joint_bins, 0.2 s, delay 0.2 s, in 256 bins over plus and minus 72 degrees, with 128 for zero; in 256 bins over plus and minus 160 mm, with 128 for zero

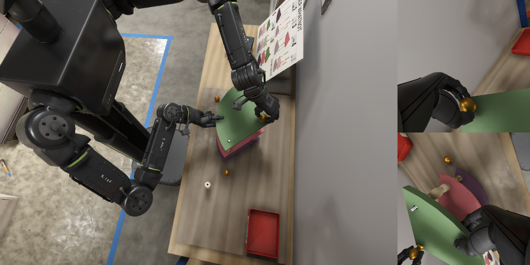R joints 32 28 -74 123 -9 -77 -115, 463 -2 234, 95 31 2, 2 1 -100, 7, tips 14 30 104, 21 49 105, 6 49 105, -9 36 47, -18 35 42. L joints 99 16 -119 83 66 -45 68, 611 10 262, -2 1 -100, -96 28 2, 20, tips 12 -23 104, 20 -55 105, 5 -56 105, -8 -34 50, -18 -34 45. Torso joints 926. Base. Camera 491 -308 941, -14 32 -94, 98 17 -8

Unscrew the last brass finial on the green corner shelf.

128 128 128 128 128 128 128 0 128 128 128 128 128 128 128 128 128 128 128 128 128 128 128 127 119 127 117 136 114 144 17 128 128 128 128 128 128 128 128 128 128 128 128 128 128 128 128 128 128 128
